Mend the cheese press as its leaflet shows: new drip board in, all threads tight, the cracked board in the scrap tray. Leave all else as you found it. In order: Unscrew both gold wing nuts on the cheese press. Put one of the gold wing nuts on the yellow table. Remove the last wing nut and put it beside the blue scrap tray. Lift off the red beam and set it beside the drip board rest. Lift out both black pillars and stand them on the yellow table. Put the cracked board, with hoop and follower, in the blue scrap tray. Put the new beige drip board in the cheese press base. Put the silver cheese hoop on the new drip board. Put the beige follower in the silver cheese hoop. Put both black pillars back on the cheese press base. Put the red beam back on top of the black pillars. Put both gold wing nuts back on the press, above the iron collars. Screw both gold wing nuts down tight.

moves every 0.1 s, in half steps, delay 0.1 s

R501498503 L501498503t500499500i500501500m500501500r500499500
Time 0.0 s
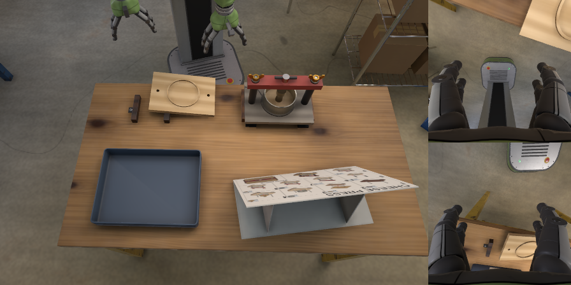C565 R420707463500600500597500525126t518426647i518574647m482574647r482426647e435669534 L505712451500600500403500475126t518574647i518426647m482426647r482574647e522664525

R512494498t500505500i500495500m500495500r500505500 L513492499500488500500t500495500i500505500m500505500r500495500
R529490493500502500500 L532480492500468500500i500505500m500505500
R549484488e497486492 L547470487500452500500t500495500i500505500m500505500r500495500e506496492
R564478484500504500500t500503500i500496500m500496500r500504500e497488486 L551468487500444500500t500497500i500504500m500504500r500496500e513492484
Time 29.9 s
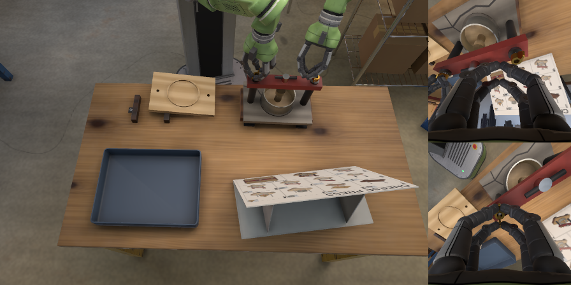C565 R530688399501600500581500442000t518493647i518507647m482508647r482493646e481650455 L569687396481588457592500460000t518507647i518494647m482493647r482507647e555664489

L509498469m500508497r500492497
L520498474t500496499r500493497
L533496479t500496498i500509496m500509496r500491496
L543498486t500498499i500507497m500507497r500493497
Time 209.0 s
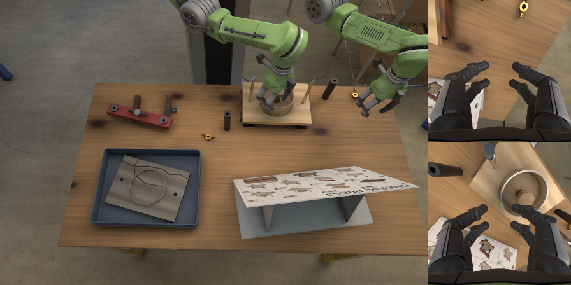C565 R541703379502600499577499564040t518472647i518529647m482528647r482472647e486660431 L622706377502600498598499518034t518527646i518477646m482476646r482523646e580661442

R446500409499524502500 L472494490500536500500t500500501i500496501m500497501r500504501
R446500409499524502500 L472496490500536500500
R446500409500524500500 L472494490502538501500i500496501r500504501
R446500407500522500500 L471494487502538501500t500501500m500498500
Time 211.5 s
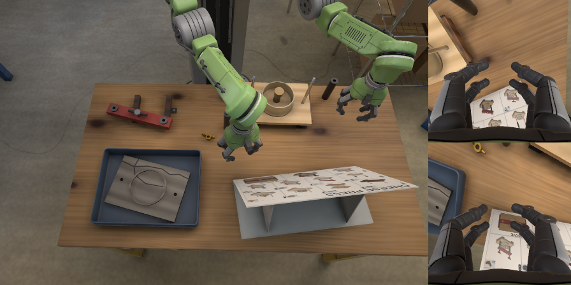C565 R514705346500600500594500535040t518472647i518529647m482528647r482472646e481654417 L605705380500600501591500458038t518527647i518473647m482473646r482527647e572658451

B444505497
B447504497
B456503498
B469503499
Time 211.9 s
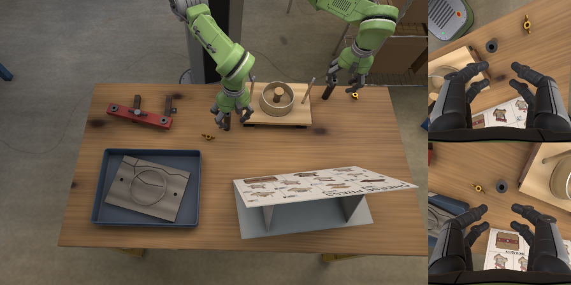C565 R509703371500600499594500534040t518472647i518529647m482528647r482472646e477653439 L600703405500600499591499458038t518527647i518473647m482473646r482527647e569658472

B484502499
hold
hold
hold
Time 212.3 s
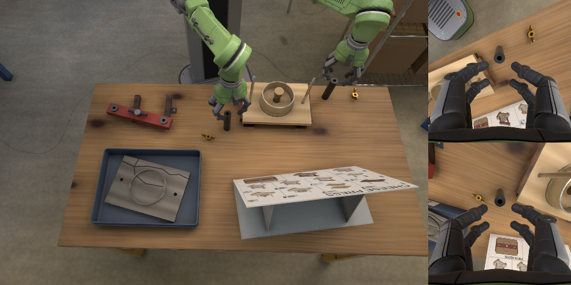C565 R509704373500600500594500534040t518472647i518529647m482528647r482472646e477653443 L600705406500600500591500458038t518527647i518473647m482473646r482527647e568658475

hold
hold
hold
hold
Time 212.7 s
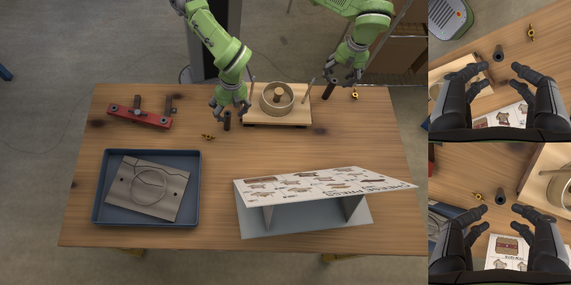C565 R508704374500600500594500534040t518472647i518529647m482528647r482472646e477653443 L600704407500600500591500458038t518527647i518473647m482473646r482527647e568658476

hold
hold
hold
hold
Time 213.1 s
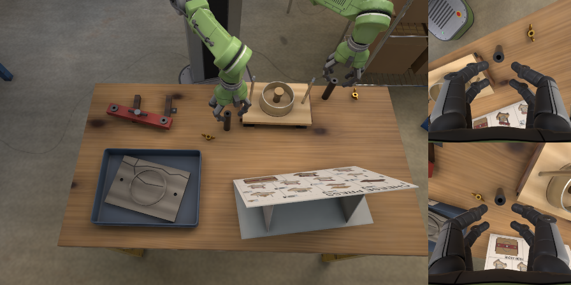C565 R509704373500600500594500534040t518472647i518529647m482528647r482472646e477653443 L600705406500600500591500458038t518527647i518473647m482473646r482527647e568658476

hold
hold
hold
R498498504
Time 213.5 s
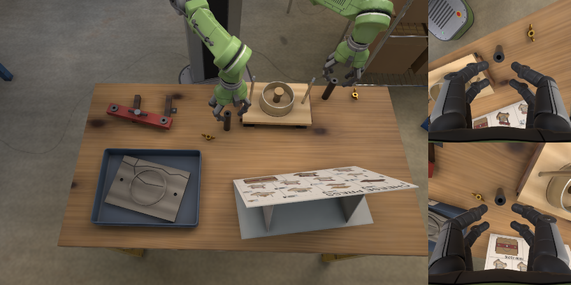C565 R508704373500600500594500534040t518472647i518529647m482528647r482472646e477653443 L600704407500600500591500458038t518527647i518473647m482473646r482527647e568658476

L497498501
hold
L497498503
hold
hold
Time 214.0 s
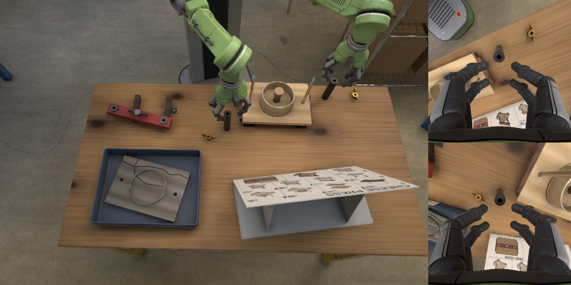C565 R509704374500600500594500534040t518472647i518529647m482528647r482472646e477653443 L600704407500600500591500458038t518527647i518473647m482473646r482527647e568658476

R498512504t500501500i500498500m500499500r500501500 L498512506
R500530504 L497528507
R500542504 L499542506500498500500
R499548502500498500500 L500548504
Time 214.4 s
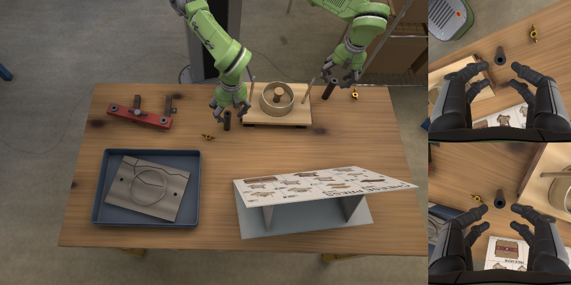C565 R509710374500600500594500534038t518473647i518527647m482528647r482472646e476655444 L600710407500600500591500458038t518527647i518473647m482473646r482527647e568660477

R499548502 L498548504
R497542501 L497540503
R497530503 L497530501
R498520504 L499520502
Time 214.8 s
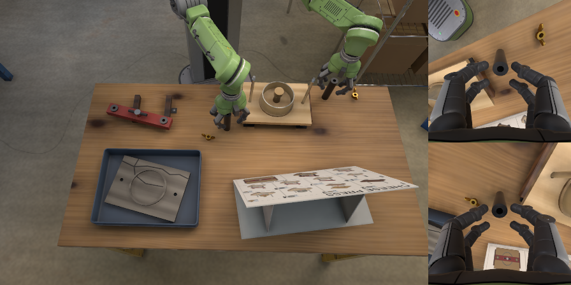C565 R509719374500600500594500535038t518473647i518527647m482528647r482473646e476658444 L600719408500600500591500458038t518527647i518473647m482473646r482527647e567664478

R498510504 L498510504
hold
hold
hold
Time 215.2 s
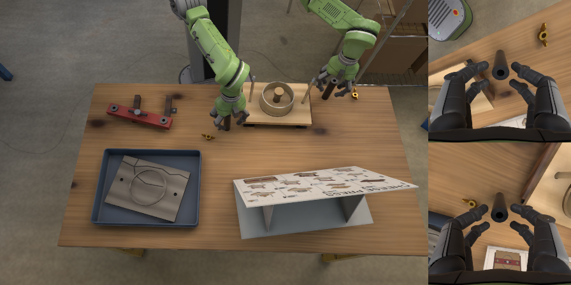C565 R509721374500600500594500535038t518473647i518527647m482528647r482473646e476659444 L600721408500600500591500458038t518527647i518473647m482473646r482527647e567664478

Rt500506500i500495500m500494500r500505500 Lt500494500i500506500m500505500r500494500
Rt500512500i500489500m500489500r500511500 Lt500488500i500512500m500511500r500489500
Rt500512500i500488500m500488500r500512500 Lt500488500i500512500m500512500r500488500
Rt500503499i500496499m500496499r500504499 Lt500497499i500504499m500504499r500496499
Rt500507497i500489496m500489496r500510496 Lt500493497i500511495m500510496r500490496
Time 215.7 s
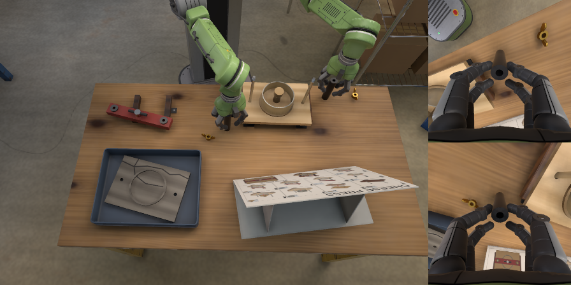C565 R509720374500600500594500535021t518482647i518519647m482517647r482483646e476659444 L600721408500600500591500458021t518518647i518481647m482483646r482517647e567664478

Rt500514494i500480491m500483492r500517492 Lt500487494i500520491m500516493r500483492
Rt500517492i500476489m500479490r500521490 Lt500483493i500524489m500520491r500479490
Ri500477490m500486493r500515494 Lr500485493
R497492501t500518493i500475490m500489496r500511496 L497492501t500482493i500524490m500511495r500489495
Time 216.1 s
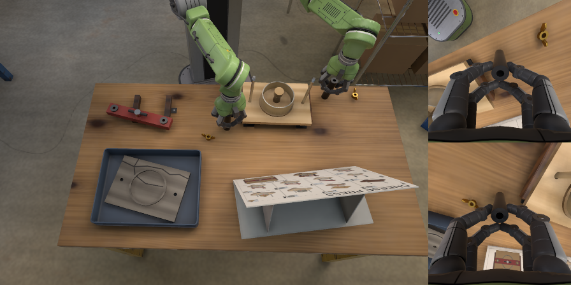C565 R509721374500600500594500535018t518484646i518518646m482506641r482494641e476659444 L600721408500600500591500458018t518517646i518483646m482494641r482505641e567664478

R497482501 L497482501
R499464502t500517493m500489495 L497466501
R500442504 L497446501
R503422508 L493426497
